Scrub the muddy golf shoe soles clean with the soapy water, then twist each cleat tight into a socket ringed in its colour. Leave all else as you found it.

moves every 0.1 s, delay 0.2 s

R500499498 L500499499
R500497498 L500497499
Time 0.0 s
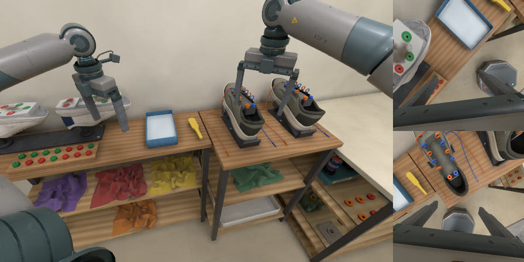C539 R552581372500600500589500454128e594533301 L427597371500600500589500454128e363549319 E527539

R500492498e497494501 L500492499e501492501
R501485499e497486501 L501484498e501484501
R501476498e497479501 L501475498e501477501
R501470498e496474501 L501469498e502473502
R500468498e495473501 L500468498e502472502
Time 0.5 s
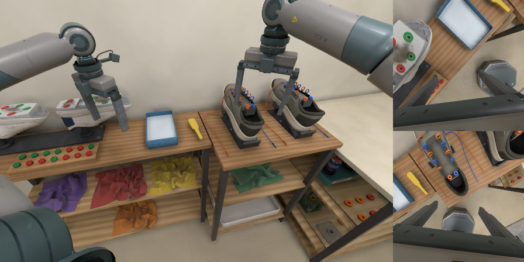C539 R552581372500600500589500454128e594532300 L427596371500600500589500454128e363548319 E527539

R500471499e496475502 L500472499e501473502
R500473499e497475502 L500472499e501473501
R500472498e497473501 L500471499e501471501
R500473498e497474501 L501472498e501472501
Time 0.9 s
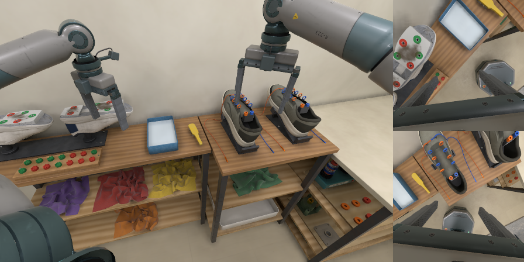C539 R552579372500600500589500454128e594531301 L427595371500600500589500454128e363548319 E527539

R501473498e497475501 L501473498e501473501
R501473498e497476501 L501473498e501474501
R501474498e497476501 L500474499e501474501
R500476498e497477502 L500476499e501475501
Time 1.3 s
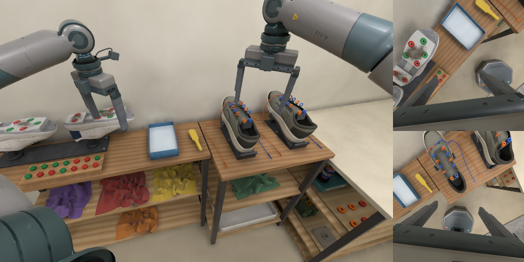C539 R552579372500600500589500454128e594532300 L427595371500600500589500454128e363549319 E527539

R500475498e497476502 L500474498e501474501
R500475498e498476502 L501475498e501473501
R501478498e499478502 L501478498e500474500
R501486498 L501486498
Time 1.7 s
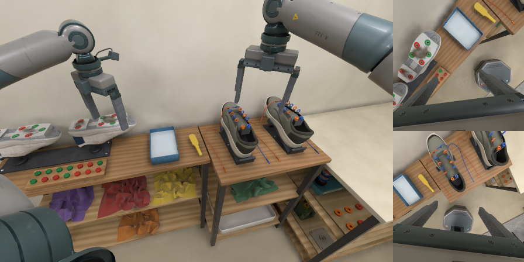C539 R552580372500600500589500454128e594531300 L427595371500600500589500454128e363548319 E527539

hold
L500498499
hold
hold
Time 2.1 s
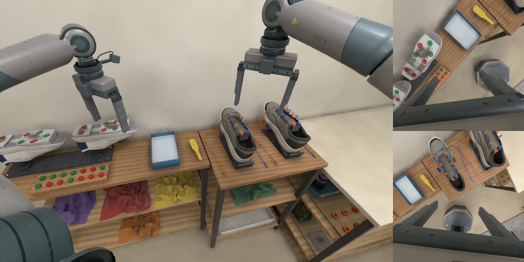C539 R552581372500600500589500454128e594534301 L427597371500600500589500454128e363550319 E527539

hold
hold
E510500
E534500
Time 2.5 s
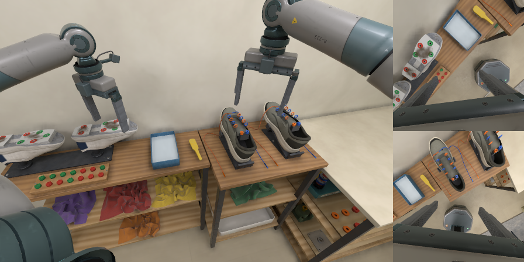C539 R552581372500600500589500454128e595533300 L427597371500600500589500454128e363550319 E527539

E568500
E599500
E618500
E620500
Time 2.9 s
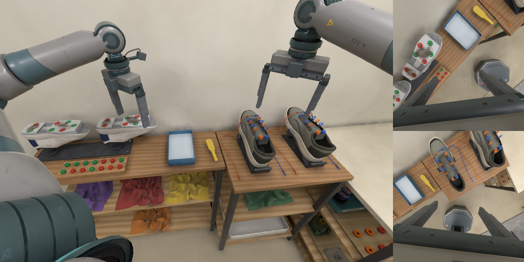C539 R583581357500600500576500435128e609533278 L461597384500600500576500435128e387550348 E540539

E604500
E572500
hold
hold
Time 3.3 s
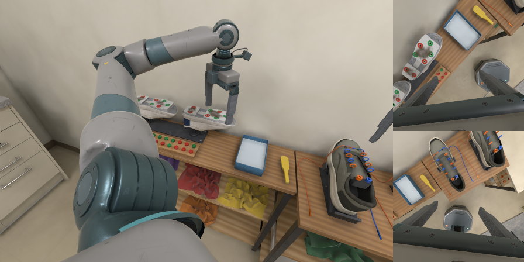C539 R632581307500600500539500408128e620533225 L535597386500600500540500408128e452550386 E567539

hold
hold
hold
hold
hold
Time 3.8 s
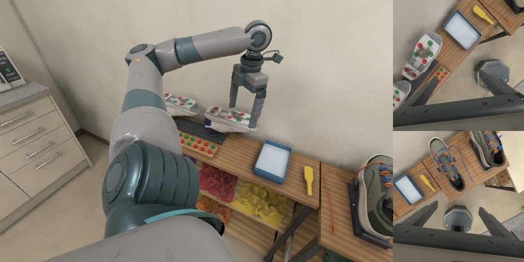C539 R636581300500600500534500406128e619533218 L543597384500600500534500406128e461550389 E570539

R499499499
R498499500501501501500
R496500501503501502500
R493501503504502503500
R490501506506503505500e502502496
R486500508508505507500e503500495
R483499510510507509500e505501492
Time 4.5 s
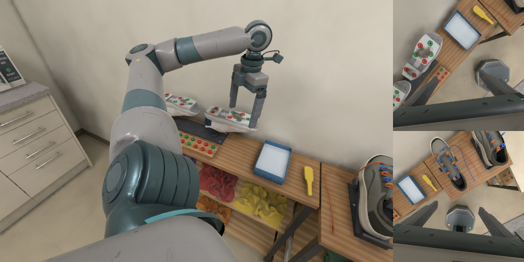C539 R634582301496600504532505405128e620534217 L543597384500600500534500406128e461550389 E570539

R480499512511508511500e506505490
R477497514512509513500e507508489
R474495515513511516500e508509487
R471490516514513519500e509510484
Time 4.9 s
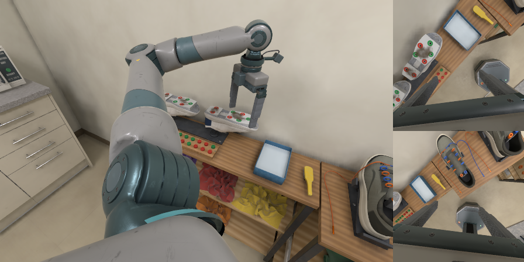C539 R628581306486598516522519404128e622535213 L544597384500600500534500406128e461550389 E570539

R467486516514515522500e509509481
R465480516514516525500e509510479
R464474515514518529500e510511476
R465467514513519532500e510514475
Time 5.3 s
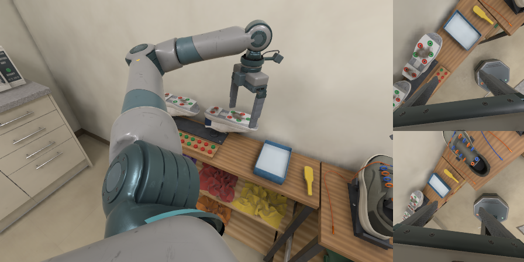C539 R618578312468588535500537407128e625537206 L543597384500600500534500406128e461550389 E570539

R467460511512520536500e510514473
R470454508511521539500e510515470
R474448505509522543500e510518469
R480443501507523547500e509517466
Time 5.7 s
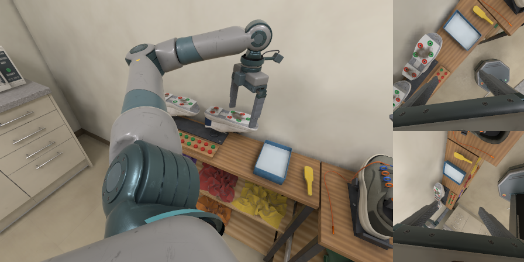C539 R606566317448565556463542417128e629541196 L543597384500600500534500406128e461550389 E570539

R488439497504523551500e508518464
R498438493502523554500e507518463
R508437490500522557500e506521464
R518441486498521559500e504520461
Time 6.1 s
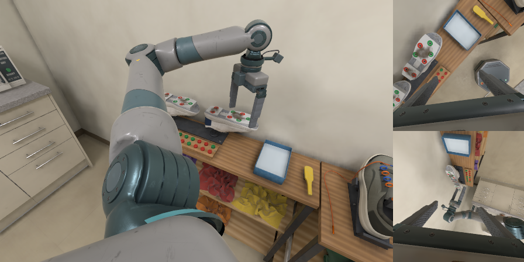C539 R601546317440528575425513435128e632546184 L543597384500600500534500406128e461550389 E570539

R528447482496520562500e503521461
R537455478495519564500e501519458
R547465475493518566500
R558476473492519565500
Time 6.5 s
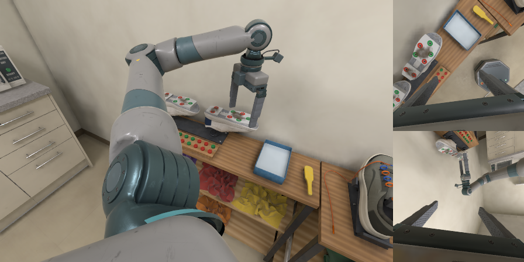C539 R610527312454493588423454456128e633551169 L543596384500600500534500406128e461550389 E570539

R567486472491519565500
R572498469491520564500
R573513466491520564500
R570527461491521563500
